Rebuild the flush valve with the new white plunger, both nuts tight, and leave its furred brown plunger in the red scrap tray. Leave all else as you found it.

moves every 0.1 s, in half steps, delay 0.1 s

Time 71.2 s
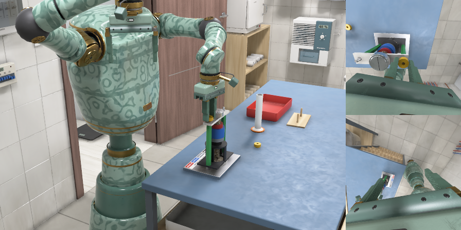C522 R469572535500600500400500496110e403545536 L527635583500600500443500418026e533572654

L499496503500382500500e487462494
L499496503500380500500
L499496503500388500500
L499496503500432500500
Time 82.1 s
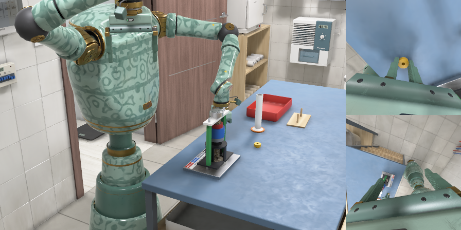C522 R469572535500600500400500496110e403545536 L545685653501600500530500405025e556586709

hold
hold
hold
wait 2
L498500501500500500540
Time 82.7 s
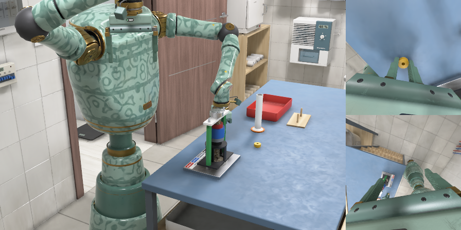C522 R469572535500600500400500496110e403545536 L545685653501600500530500405025e556586709

L498500501500500500540
L499500503500500500532
hold
L500486500
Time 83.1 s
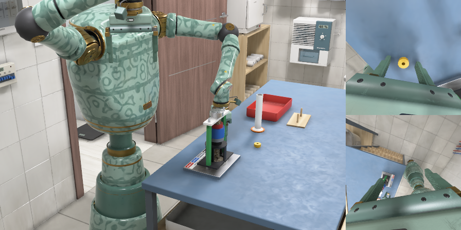C522 R469572535500600500400500496110e403545536 L544685653501600500530500405066e556586709

L499462498500502500500
L498434494500506500500
L497410484500514500500
L494394475500520500500
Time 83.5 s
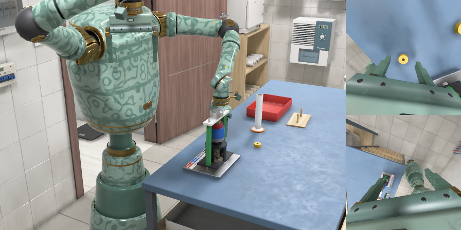C522 R469572535500600500400500496110e403545536 L544677653501600500528500404066e556581710

L492384467501526502500
L492380463501530502500
L492380463500530500500
L493382464502530499500
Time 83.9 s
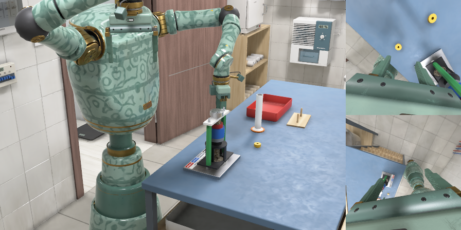C522 R469572535500600500400500496110e403545536 L543653646501600499510499401066e556566710

L493386466503528501500
L492400469501524502500
L494422475501520502500
L495444477500516500500
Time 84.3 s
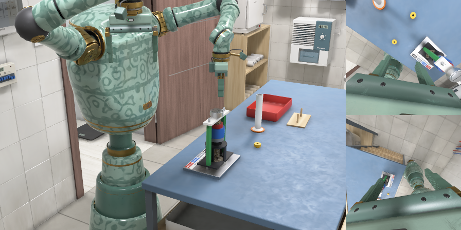C522 R469572535500600500400500496110e403545536 L542629639501600500490500401066e553553707

L495466472500512500500
L493482458500514500500
L489496440500516500500
L486508423500518500500
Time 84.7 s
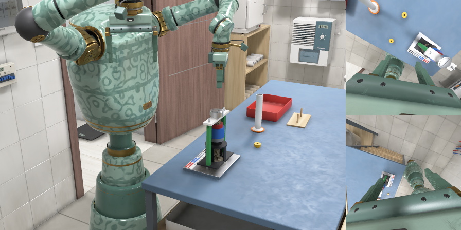C522 R469572535500600500400500496110e403545536 L541621632501600500479500402066e551549701

L483514400500524500500
L480516391500526500500
L479514395498526501500
L483512409498522501500
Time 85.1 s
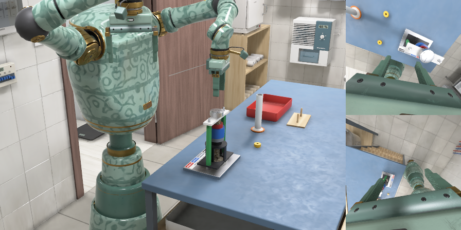C522 R469572535500600500400500496110e403545536 L538623612500600501462501407066e547553681

L489510432497518499500
L492508456497510499500
L496502482497504499500
hold
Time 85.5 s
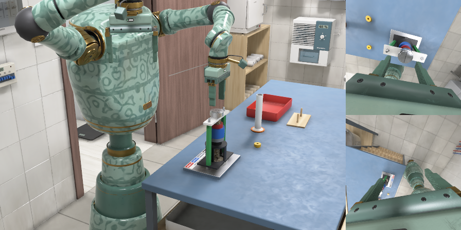C522 R469572535500600500400500496110e403545536 L535625597500600501451501413066e541559667

hold
L500500500500500500500
hold
hold
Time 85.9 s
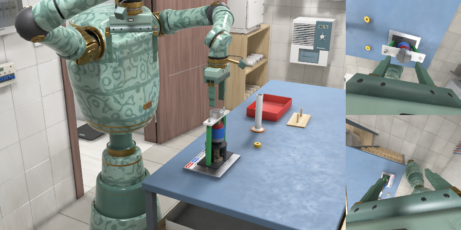C522 R469572535500600500400500496110e403545536 L535625596500600500450500413066e541559667

hold
hold
L501524502
L500548500
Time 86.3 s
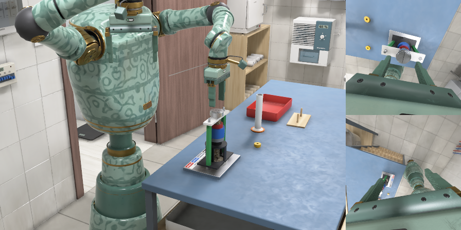C522 R469572535500600500400500496110e403545536 L535626596500600500450500413066e541559667

L500554500
L500544500
L498526501
hold
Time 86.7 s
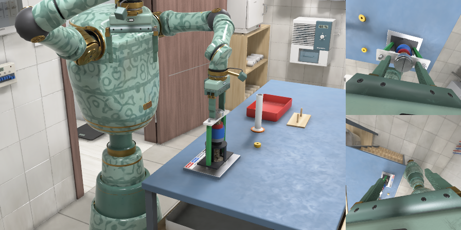C522 R469572535500600500400500496110e403545536 L535636596500600500450500413066e542565666

hold
hold
L501498502500500500460
L501498502500500500460
L500500500500500500460
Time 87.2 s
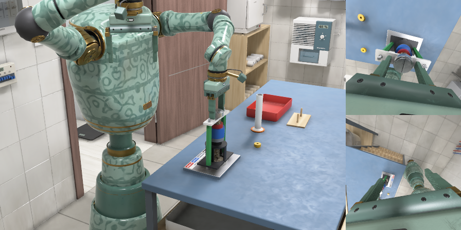C522 R469572535500600500400500496110e403545536 L535637596500600500450500413048e542566666

L498500501500500500490
L498486501500500500490
L501460502500500500490
L501436502
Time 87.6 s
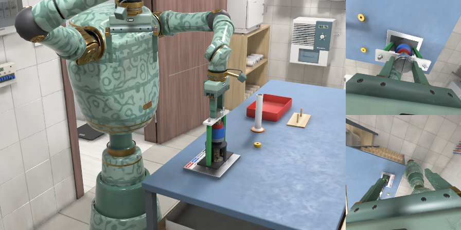C522 R469572535500600500400500496110e403545536 L535636596500600500450500413046e542565666

L498420501
L499420503
L502432508
L511454520
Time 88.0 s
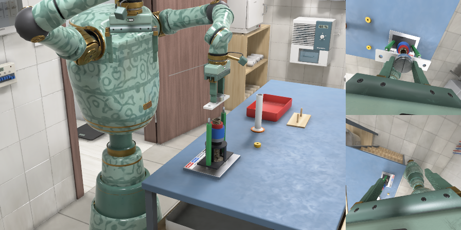C522 R469572535500600500400500496110e403545536 L535620596500600500450500413046e540557667

L520472536
L532486553
L539494569
L545502582
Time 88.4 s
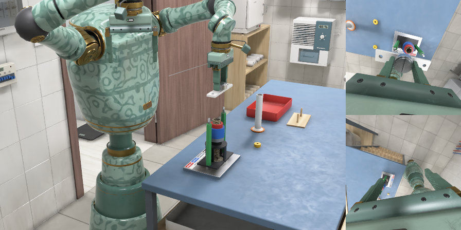C522 R469572535500600500400500496110e403545536 L539613603500600500450500413046e544552675

L550508591
L552524590
L547546582
L538570568
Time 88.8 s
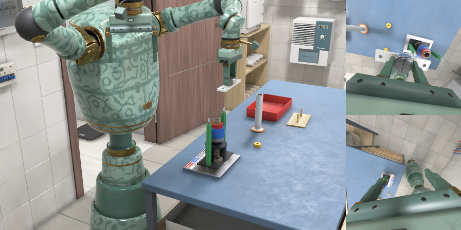C522 R469572535500600500400500496110e403545536 L549616622500600499450500413046e551553693

L529586552
L521600539
L516610531499500498500
L515616527
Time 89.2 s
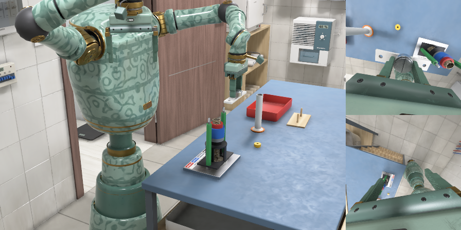C522 R469572535500600500400500496110e403545536 L556634634500600500450500413046e555564704

L515618527
L515616527
L514610525
L511596522
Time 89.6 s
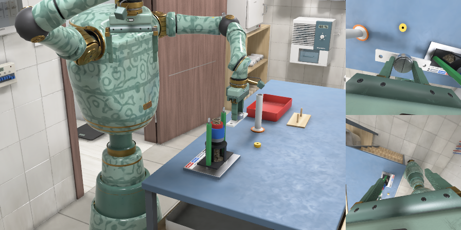C522 R469572535500600500400500496110e403545536 L559660640500600500450500413046e556580707

L510576518
L506558511
L501546504
L500532500
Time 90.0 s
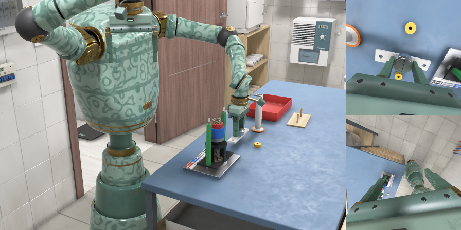C522 R469572535500600500400500496110e403545536 L562677643500600500450500413046e555591708

hold
hold
hold
hold
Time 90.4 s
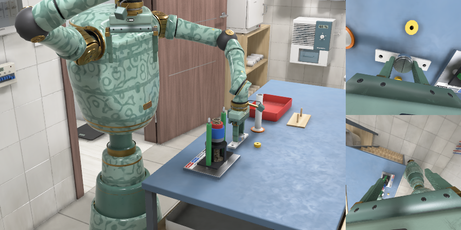C522 R469572535500600500400500496110e403545536 L562682643501600500450500413046e555593707

L500500500
L500502500
L498506501
L498508501
L500508500
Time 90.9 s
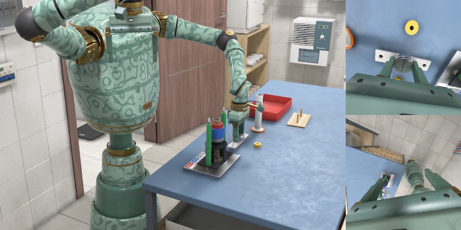C522 R469572535500600500400500496110e403545536 L562682643500600500450500413046e554594706

L500506500
L500506500
L500498500
hold
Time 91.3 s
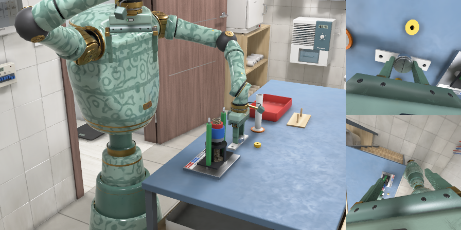C522 R469572535500600500400500496110e403545536 L562684643500600500450500413046e554595706

L500500500
hold
hold
hold
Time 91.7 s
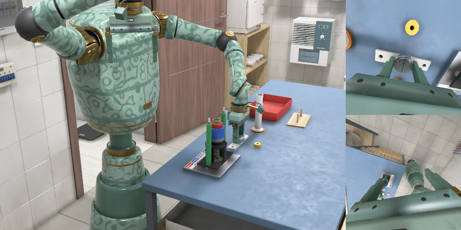C522 R469572535500600500400500496110e403545536 L562684643501600500450500413046e554595706

L500500500500500500520
hold
hold
hold
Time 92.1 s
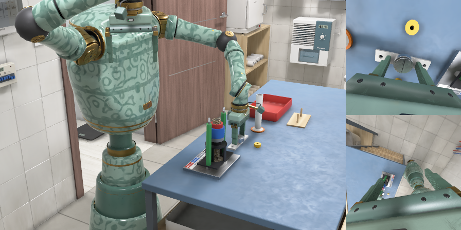C522 R469572535500600500400500496110e403545536 L562684643501600500450500413066e554595706

L499498503
L498480501
L498454501
L494430494499500496500
L486416483495500491500
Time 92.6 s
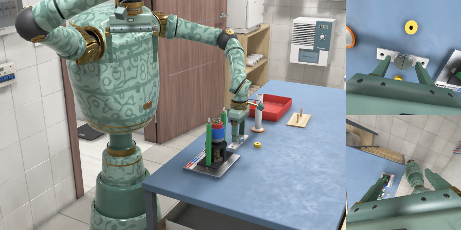C522 R469572535500600500400500496110e403545536 L562679643501600500450500413066e555592707

L478404471491500486500
L471394461490500482500
L467388456489500480500
L467386456489500478500
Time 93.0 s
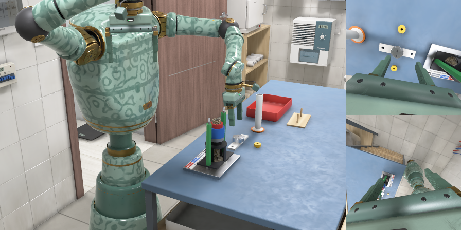C522 R469572535500600500400500496110e403545536 L557659637511599494450500413066e557580708

L468392458488500481500
L468400460488500483500
L473416467491500484500
L479436475494500487500
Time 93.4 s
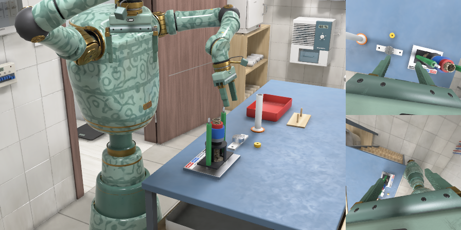C522 R469572535500600500400500496110e403545536 L550635628526595485450500413066e556565703

L480460477495502491500
L479480473496500493500
L470498465495500491500
L463514455494500487500
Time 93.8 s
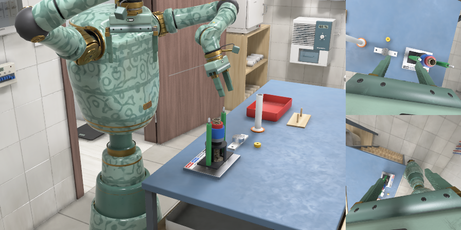C522 R469572535500600500400500496110e403545536 L546625622533592481450500413066e553558698

L460520454492500488500
L464518461493500492500
L478512478496502495500
L491506492
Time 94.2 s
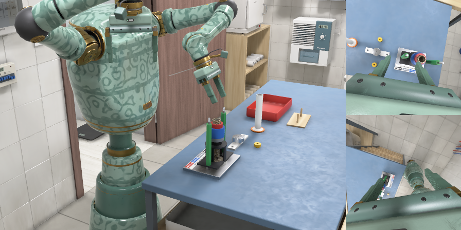C522 R469572535500600500400500496110e403545536 L538629613541588477450500413066e550558685

hold
hold
L500498500
hold
hold
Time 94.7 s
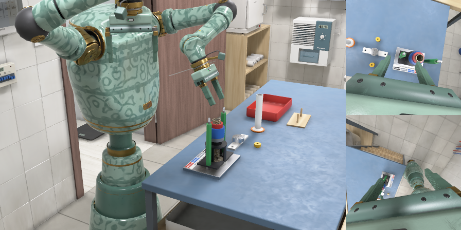C522 R469572535500600500400500496110e403545536 L537630612541588476450500414066e550559683

L511520496500498500468
L522544489
L529560485
L530564482
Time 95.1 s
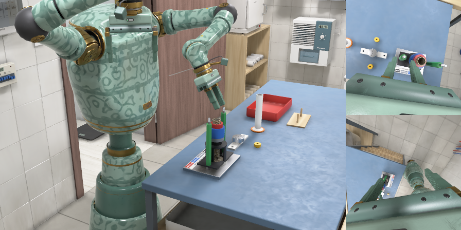C522 R469572535500600500400500496110e403545536 L540636610541588477450500413034e550563682

L525556486
L518540490497500499500
L509518495
L502504499
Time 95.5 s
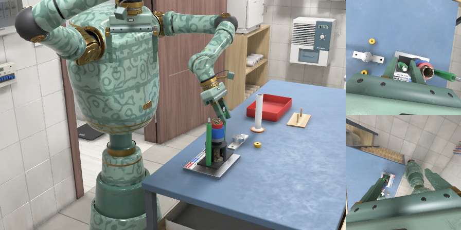C522 R469572535500600500400500496110e403545536 L545647607542588476451500413034e551572681

hold
hold
L500500500500500500466
hold
hold
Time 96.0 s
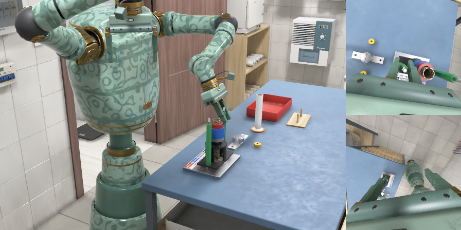C522 R469572535500600500400500496110e403545536 L545647607542588476450500413017e551573681

hold
L499484503
L498458501
L500432500
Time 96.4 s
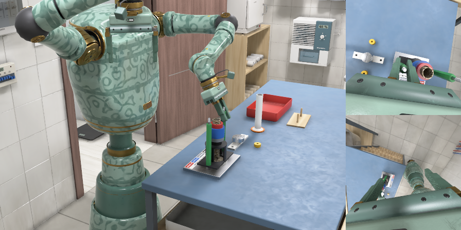C522 R469572535500600500400500496110e403545536 L545645607542588476450500413017e551572681

L500414500
L501406502
L498404501
L500404500
